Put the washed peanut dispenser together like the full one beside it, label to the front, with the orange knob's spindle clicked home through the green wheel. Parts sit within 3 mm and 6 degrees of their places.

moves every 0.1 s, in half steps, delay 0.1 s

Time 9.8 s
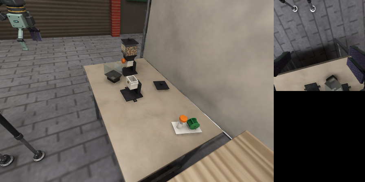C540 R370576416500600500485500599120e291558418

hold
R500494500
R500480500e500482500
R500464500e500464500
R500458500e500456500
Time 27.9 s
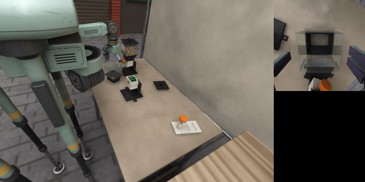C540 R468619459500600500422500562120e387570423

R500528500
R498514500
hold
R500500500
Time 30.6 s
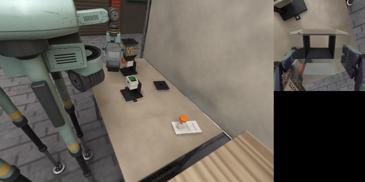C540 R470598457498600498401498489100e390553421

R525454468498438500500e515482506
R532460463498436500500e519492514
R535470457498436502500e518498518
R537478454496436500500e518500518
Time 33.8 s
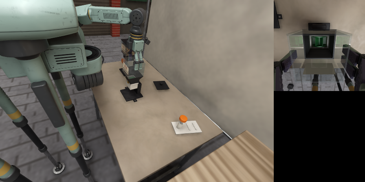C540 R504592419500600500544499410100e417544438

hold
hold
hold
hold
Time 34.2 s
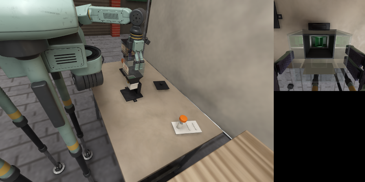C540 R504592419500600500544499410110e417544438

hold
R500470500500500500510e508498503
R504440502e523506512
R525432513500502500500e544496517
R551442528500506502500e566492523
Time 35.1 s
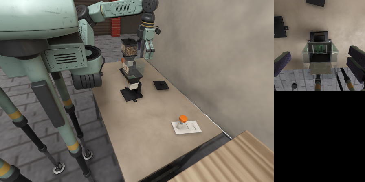C540 R519579427500600499540499408120e434544444

R590544546502508498460
R590546548502508498460
R590550548502510498460
R588554545502510498460
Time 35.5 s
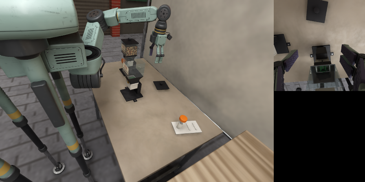C540 R539588438499600499534499406091e452548448

R582564543502508498467
R570574538502508498500
R559586530502508498500
R546594525502508498500
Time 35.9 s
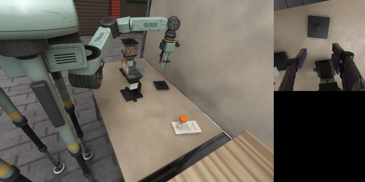C540 R556602447499600499528500404054e468555449

R532602517502508498500
R519600510500508498500
R508580505500506498500
R502560500502504498500
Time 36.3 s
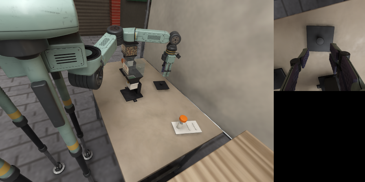C540 R563623451499600499522500402049e474566451

R500534500502502498500
hold
R498500500
hold
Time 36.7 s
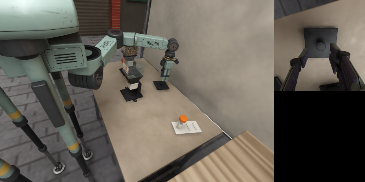C540 R564631451500600500520500402049e474570451

R500504500
R502520498
R502538496
R502546496
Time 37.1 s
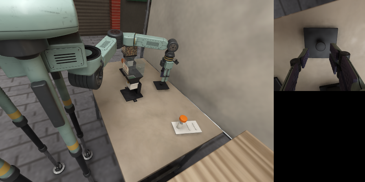C540 R564633451500600500520500402049e474571451

R500544498
R500536498
R500524498
R500512500
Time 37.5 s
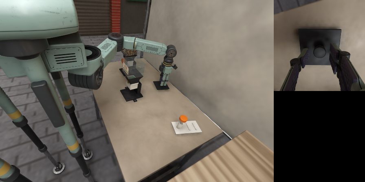C540 R564642450500600500520500402049e474575452

hold
hold
R500500500500502500473
hold
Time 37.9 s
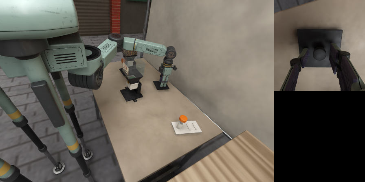C540 R564644450500600500520500402049e474576452

hold
hold
hold
hold
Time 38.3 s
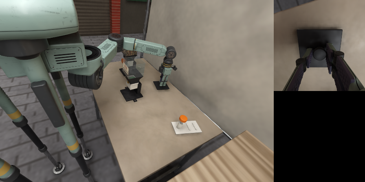C540 R564644450500600500519500402029e474576452

hold
hold
R500500500500500500490
hold
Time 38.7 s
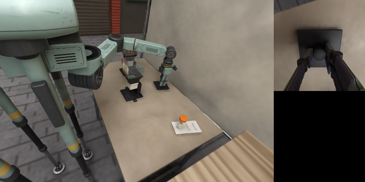C540 R564644450500600500519500402028e474576452

hold
hold
R500470500500498500500e498492500
R500438500
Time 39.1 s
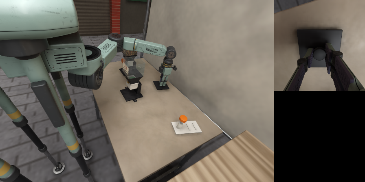C540 R564644450500600500519500402028e474576452

R498412500500496498500
R500398500500494498500
R500394500502494500500
R500390500502494500500
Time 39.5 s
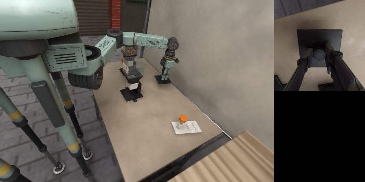C540 R564626450501600501522500403027e473568451

R500390500502492500500
R498394498
R493396493500494500500
R484398484502492500500
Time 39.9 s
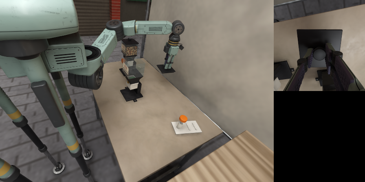C540 R564602450501600502527502404027e474556448

R469404473502494500500
R456418459502494500500
R441436446500494500500
R428456436500494500500
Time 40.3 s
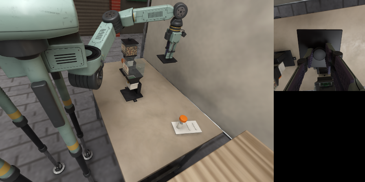C540 R558582444502600504532503405027e469544445

R420470437500494500500e434484499
R414474441500492502500
R407476450500492502500
R402478458500494500500
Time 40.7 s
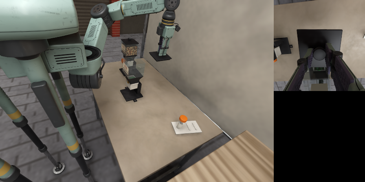C540 R541573431502600505537504407027e455539444

R399478467500494500500e420510498
R396480475500494502500e422520498
R399492481500494502500
R405504484500494502500
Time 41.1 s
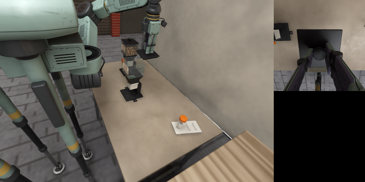C540 R519568423503600506541505409027e437540443

R435522491500494502500
R464536496
R488528499
hold
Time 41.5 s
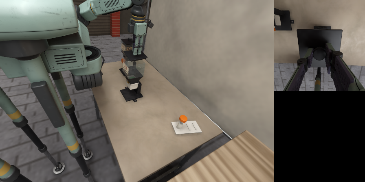C540 R505572420502600507544506410027e424545441

hold
hold
R500512500e492498497
R498522498e485496492
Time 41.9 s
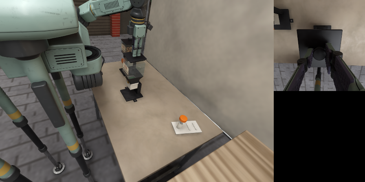C540 R504574420502600507544505410027e423546441

R497516490e483488488
R495506485498498500500e485484486
R497502492492498501500e492494495
R500504502488500503500
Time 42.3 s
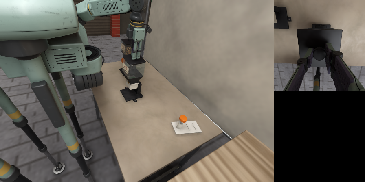C540 R504577418501600506545505411027e420543439

R503508508490500503500
R503512506
hold
hold
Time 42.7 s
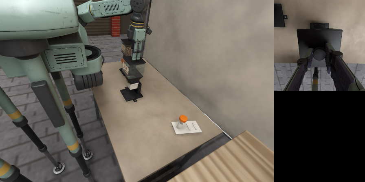C540 R504579419500600500545500411027e421545440

hold
R500500500500500500512
hold
hold
hold
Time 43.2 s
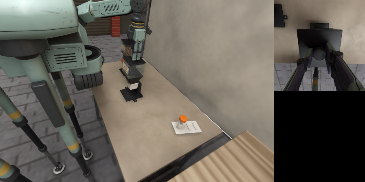C540 R504579419500600500545500411032e421545440

hold
hold
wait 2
R500476500
R500454500
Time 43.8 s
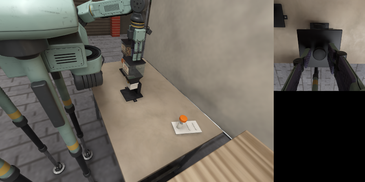C540 R504579419500600500545500411040e421545440

R500448500e516490502
R500454500e518494504
R500474500
hold
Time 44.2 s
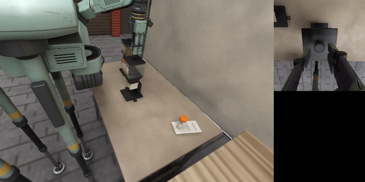C540 R504569419500600500545500411040e423542440

hold
R500500500
hold
Re513518513
Re527538527
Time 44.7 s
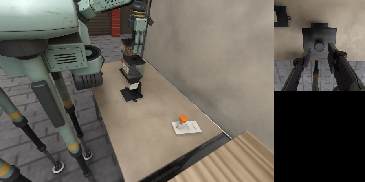C540 R504568419500600500545500411040e424542440

Re529540527
hold
R500500500
hold
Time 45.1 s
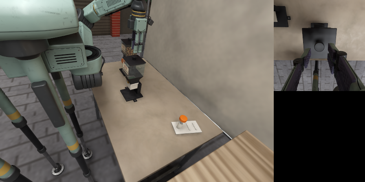C540 R504568419500600500545500411040e428549444

hold
B499500500
B497497500
B492491500
B486484500
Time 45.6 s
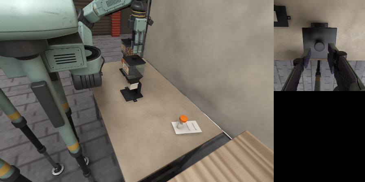C540 R504568419500600500545500411040e428549444

B481479500
B477474500
B473470500
B469466500
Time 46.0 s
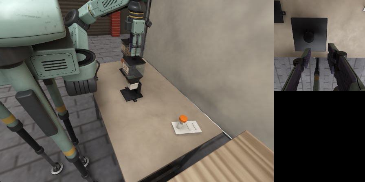C540 R501568408500600500545500411040e425548432

B466462500
B464460501
B463458501
B463459500
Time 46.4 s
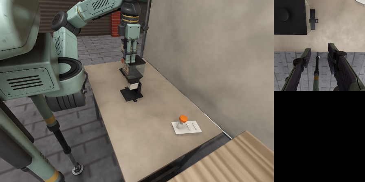C540 R495568387500600500545500411040e419549412

B463459500
B465461500
B467463500
B470467500
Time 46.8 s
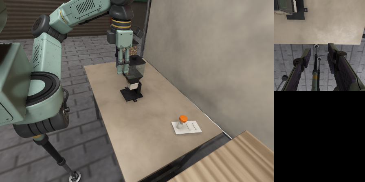C540 R488568364500600500545500411040e412548388

B472469500
B477474500
B481479500
B486485501
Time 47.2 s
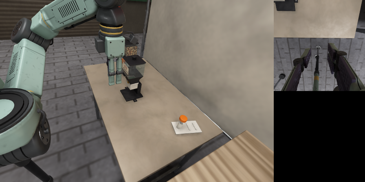C540 R483567346500600500545500411040e407548371

B491490501
hold
hold
hold
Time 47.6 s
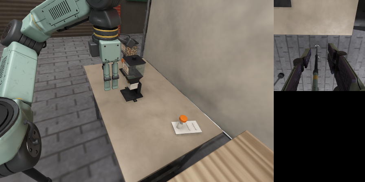C540 R481567340500600500545500411040e405548365

hold
hold
hold
hold
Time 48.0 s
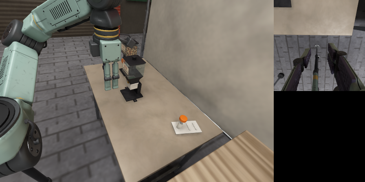C540 R481567340500600500545500411040e405548365

R526514503e503478492
R553528508500500500518e521468492
R575538510
R589546513
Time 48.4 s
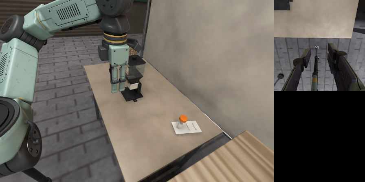C540 R489571341499600500545500411041e407545364

R595548514
R597548512
R595548512
R597550512
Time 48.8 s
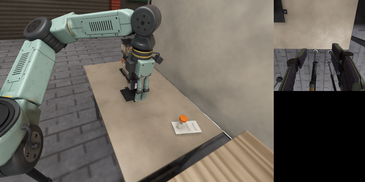C540 R509582345499600500545500411058e423545367

R595550512
R597550512
R599550512
R597548512
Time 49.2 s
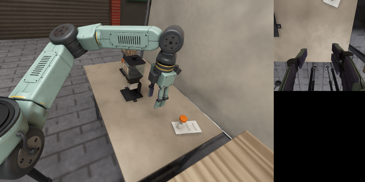C540 R530593348499600500545500411058e442548368

R595548512
R597550512
R597550512
R597550512
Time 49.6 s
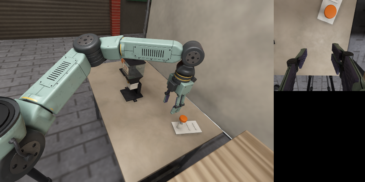C540 R551603351499600499545500411058e461553366

R593548512
R585546511
R569540509
R548532505
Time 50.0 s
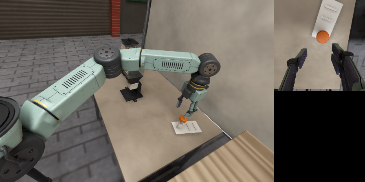C540 R570613353499600499545500411058e479560359

R524518503
hold
hold
hold
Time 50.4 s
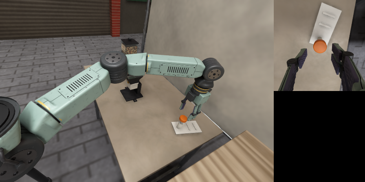C540 R574617354500600500545500411058e484563355

R500518498500502498500
R502540496
R502548498
R500544500
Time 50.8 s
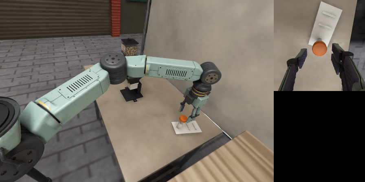C540 R574621354500600500544500410058e484565356

R498534500
R500524500
R500512500
R500504500
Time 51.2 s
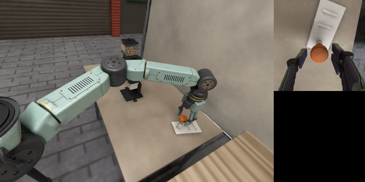C540 R574629354500600500544500410058e484568357

hold
R500500500500500500470
hold
hold
hold
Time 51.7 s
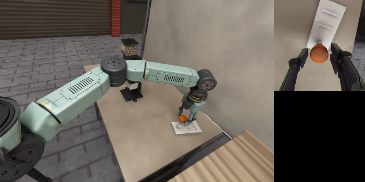C540 R574629353500600500544500410053e484569357

hold
hold
hold
hold
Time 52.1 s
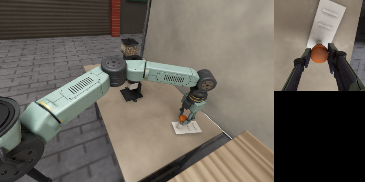C540 R574629353501600500544500410038e484569357

hold
hold
hold
hold
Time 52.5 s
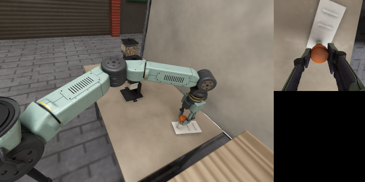C540 R574629353500600500544500410037e484569357

R500480500
R500460500
R500448500
R500448500
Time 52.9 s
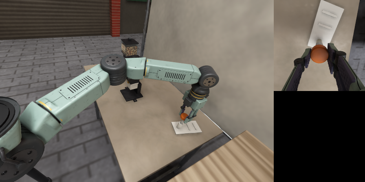C540 R574624354501600500544500410037e484567357

R500454500
R500466500
R500482500
hold
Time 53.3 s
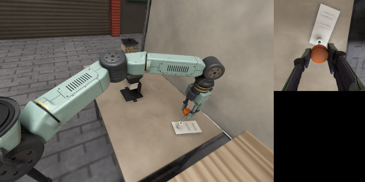C540 R574615354501600500544500410037e484562356

hold
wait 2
B497502500
B489508500
B477517500
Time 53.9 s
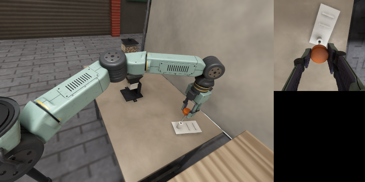C540 R574615354500600500544500410037e484562355

B465524500
B457529500
B453532500
B453533500
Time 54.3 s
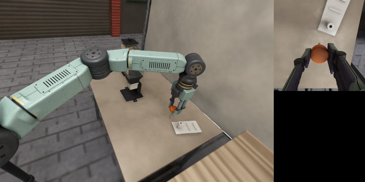C540 R555615356500600500544500410037e467562358

B456530500
B464525500
B473518500
B485510500
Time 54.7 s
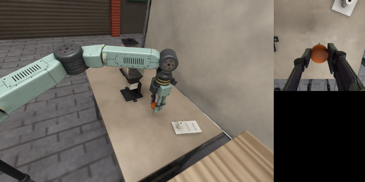C540 R532614360501600500544500410037e444562362

hold
hold
hold
hold
